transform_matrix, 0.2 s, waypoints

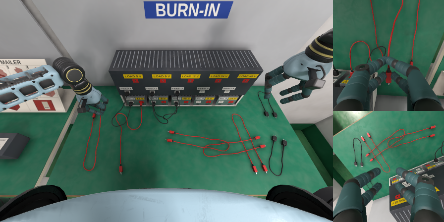R 389 -349 346, 1 0 -100, 42 91 0, 29, tips 18 -23 131, 19 23 131, -19 23 131, -19 -23 131. L 449 308 166, 0 0 -100, -9 100 0, 0, tips 19 0 129, 19 -7 132, -19 -10 130, -19 11 130. Base. Head 0 57. Camera 123 0 651, 55 0 -84, 0 -100 0
right matrix: -0.905 0.425 0.007 0.389 0.425 0.905 0.001 -0.349 -0.006 0.004 -1.000 0.346; gripper: 0.029; thumb: 0.018 -0.023 0.131; index: 0.019 0.023 0.131; middle: -0.019 0.023 0.131; ring: -0.019 -0.023 0.131
left matrix: -0.996 -0.088 0.001 0.449 -0.088 0.996 0.003 0.308 -0.001 0.003 -1.000 0.166; gripper: 0.000; thumb: 0.019 0.000 0.129; index: 0.019 -0.007 0.132; middle: -0.019 -0.010 0.130; ring: -0.019 0.011 0.130
base: 0.000 0.000 0.000
head: -0.001 0.988

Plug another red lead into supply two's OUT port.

right matrix: -0.905 0.425 0.008 0.390 0.425 0.905 0.002 -0.350 -0.006 0.005 -1.000 0.346; thumb: 0.018 -0.024 0.131
left matrix: -0.998 -0.062 -0.009 0.447 -0.062 0.998 0.003 0.236 0.008 0.004 -1.000 0.171; thumb: 0.019 -0.037 0.093; index: 0.019 0.044 0.064; middle: -0.019 0.038 0.072; ring: -0.019 -0.038 0.071
